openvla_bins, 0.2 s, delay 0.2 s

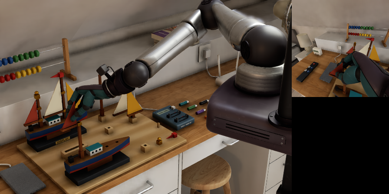R -222 59 1346, -52 86 0, -69 -42 59, 0, tips 16 40 124, 24 54 125, 7 52 125, -10 43 56, -22 42 51. Base. Camera 891, -1 -90 -45

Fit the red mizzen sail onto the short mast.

129 139 133 128 129 128 0 128 128 128 128 128 128 128 128 128 128 128 128 128 128 128 128 128 128
